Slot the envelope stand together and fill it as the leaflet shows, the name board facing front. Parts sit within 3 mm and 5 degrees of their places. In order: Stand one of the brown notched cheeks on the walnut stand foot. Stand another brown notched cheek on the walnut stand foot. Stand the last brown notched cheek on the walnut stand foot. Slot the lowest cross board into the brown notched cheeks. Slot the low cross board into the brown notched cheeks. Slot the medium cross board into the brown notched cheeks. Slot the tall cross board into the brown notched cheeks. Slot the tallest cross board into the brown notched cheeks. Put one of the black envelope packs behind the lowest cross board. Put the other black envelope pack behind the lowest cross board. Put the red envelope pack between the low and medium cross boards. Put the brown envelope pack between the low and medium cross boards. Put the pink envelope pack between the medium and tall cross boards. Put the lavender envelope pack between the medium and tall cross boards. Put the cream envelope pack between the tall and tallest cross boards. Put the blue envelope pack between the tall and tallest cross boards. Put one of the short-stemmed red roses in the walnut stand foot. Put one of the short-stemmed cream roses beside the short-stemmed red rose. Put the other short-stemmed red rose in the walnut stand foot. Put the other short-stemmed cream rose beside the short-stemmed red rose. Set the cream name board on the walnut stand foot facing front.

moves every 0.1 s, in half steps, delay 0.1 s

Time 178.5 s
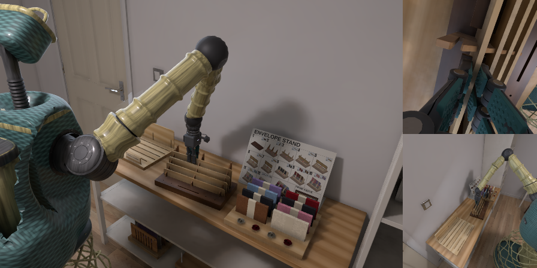C527 R495705586500600499450499414013e510554513

hold
hold
hold
hold
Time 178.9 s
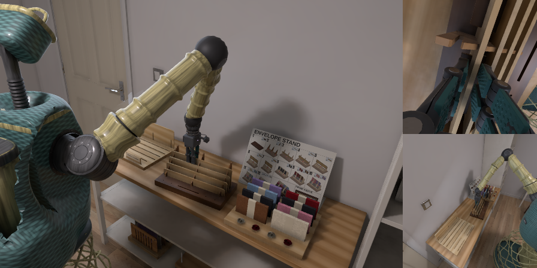C527 R495706586500600499450499414016e509554514

R500484500
R500464500
R498434501
R494412506e500466450
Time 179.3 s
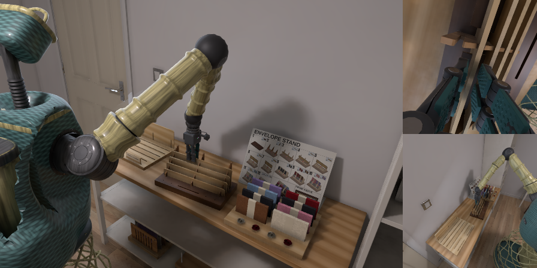C527 R495701586500600499450499414016e509552511

R481410524
R469424544
R455456568498502501500
R443486584498504501503
